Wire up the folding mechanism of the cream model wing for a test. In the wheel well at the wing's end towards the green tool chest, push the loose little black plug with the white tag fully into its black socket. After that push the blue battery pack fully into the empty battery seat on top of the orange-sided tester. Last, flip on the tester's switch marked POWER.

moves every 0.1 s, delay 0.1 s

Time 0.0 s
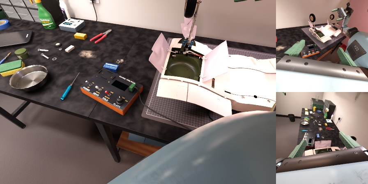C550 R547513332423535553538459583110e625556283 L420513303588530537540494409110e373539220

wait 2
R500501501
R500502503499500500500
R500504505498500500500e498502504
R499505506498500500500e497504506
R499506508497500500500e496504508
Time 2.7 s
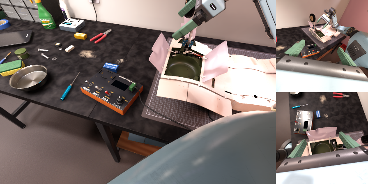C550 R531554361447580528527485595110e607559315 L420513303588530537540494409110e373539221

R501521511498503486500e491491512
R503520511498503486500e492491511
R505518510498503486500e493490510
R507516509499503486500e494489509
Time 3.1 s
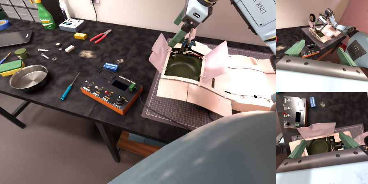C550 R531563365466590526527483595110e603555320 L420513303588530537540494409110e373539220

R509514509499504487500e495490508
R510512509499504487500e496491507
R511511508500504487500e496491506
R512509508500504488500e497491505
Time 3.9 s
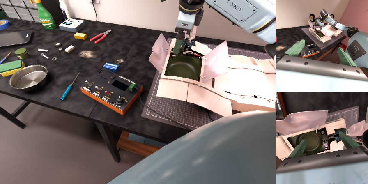C550 R539573372504597526528474592110e599547326 L420513303588530537540494409110e373539220

R509503504500503494500e498497502
R508502503500502495500e498495502
R506502502501501496500
R504501502501501497500
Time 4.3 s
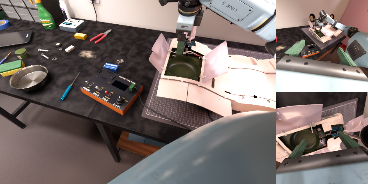C550 R543575374515595526529470591110e598545326 L420513303588530537540494409110e373539220

hold
hold
hold
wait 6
R501505498500500500460
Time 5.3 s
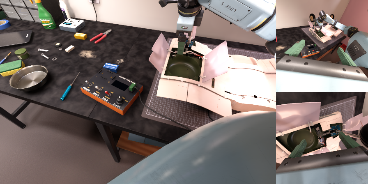C550 R544575375517595527529469590110e598545326 L420513303588530537540494409110e373539220

R502510495500499500460
R503513494499498500460
R503513495499498500460
R502513496500499500460
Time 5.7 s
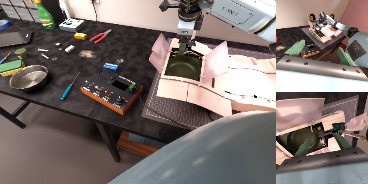C550 R545578373517595527528469591076e600545325 L420513303588530537540494409110e373539221

R502511498500500500461
R501510500500500500500
R501508501
R501508502
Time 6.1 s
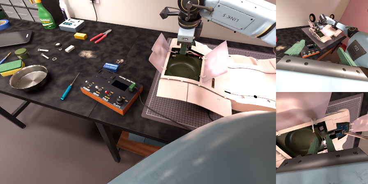C550 R546583372517595527527470591022e602545323 L420513303588530537540494409110e373539221

R502507502
R501507502
R501505502
R500503501
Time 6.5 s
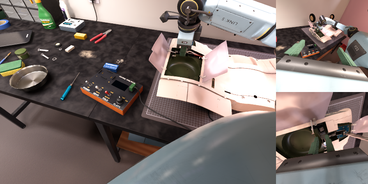C550 R547587373517595527527470591022e603546323 L420513303588530537540494409110e373539220

hold
hold
hold
R500500500500499500496
hold
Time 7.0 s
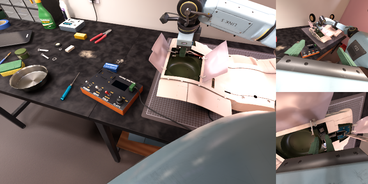C550 R547587373517595527527469591022e603546323 L420513303588530537540494409110e373539220

R500500500500500500496
hold
R500500500500500500496
hold
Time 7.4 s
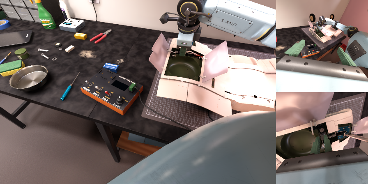C550 R547587373517595527526470591014e603546323 L420513303588530537540494409110e373539220

R500500500500500500497
hold
R500500500500500500497
hold
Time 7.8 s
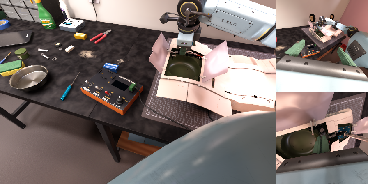C550 R547587373517595527526470592000e603546323 L420513303588530537540494409110e373539220

hold
hold
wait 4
R500501500500498500500
R500500500500494500500
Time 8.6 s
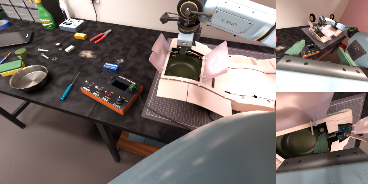C550 R547587373517595527526469592000e603546323 L420513303588530537540494409110e373539220

R500500500500490500500
R500500500501487500500
R500500500501485500500
R500499499501483500500
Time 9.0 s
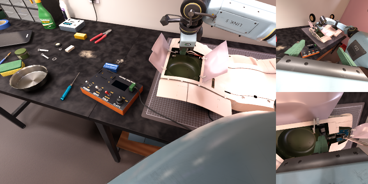C550 R547587373513595529514469594000e605544321 L420513303588530537540494409110e373539220

R500499499501482500500
R500500500501481500500
R500500500500481500500
R500499499500482500500
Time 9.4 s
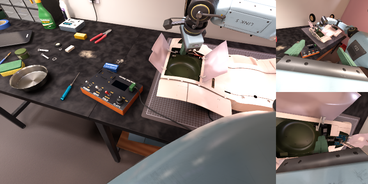C550 R546587373503594533485468593000e609540318 L420513303588530537540494409110e373539221

R500499499501482500500
R500500499501482500500
R500500499501482500500
R500500498501482500500
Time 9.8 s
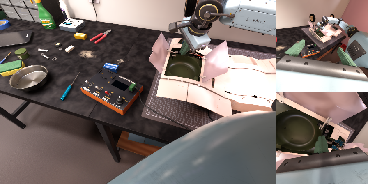C550 R547587372494594534461467586000e613536314 L420513303588530537540494409110e373539221

R499500498500481500500
R499499499500481500500
R500499499501482500500
R500500499501482500500
